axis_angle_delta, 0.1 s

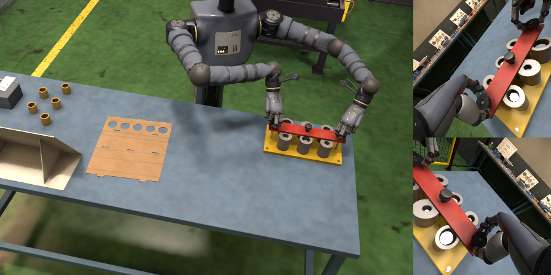R 507 104 119, 0 0 -100, 99 -14 0, 31, tips 15 23 124, 24 70 125, 5 68 125, -10 40 61, -21 40 55. L 633 363 120, 0 0 -100, -59 81 0, 31, tips 15 -24 124, 23 -69 125, 5 -71 126, -10 -40 61, -21 -40 55. Base. Camera 1678 -592 1371, -66 22 -72, 27 96 5

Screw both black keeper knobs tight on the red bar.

right position: 0.1 0.0 0.1; rotation: 0.00 0.00 -1.00 5.5; gripper: 1.6; thumb: 0.5 4.0 -1.7; index: -0.3 -2.2 -0.7; middle: 0.0 -2.0 -0.9; ring: 0.0 0.0 -0.2; little: 0.0 0.0 -0.2
left position: 0.1 0.1 0.1; rotation: 0.00 0.00 -1.00 5.3; gripper: 1.7; thumb: 0.4 -3.7 -1.5; index: -0.2 2.0 -0.6; middle: 0.1 2.1 -0.8; ring: 0.0 0.0 -0.2; little: 0.0 0.0 -0.2
base: 0.0 0.0 0.0
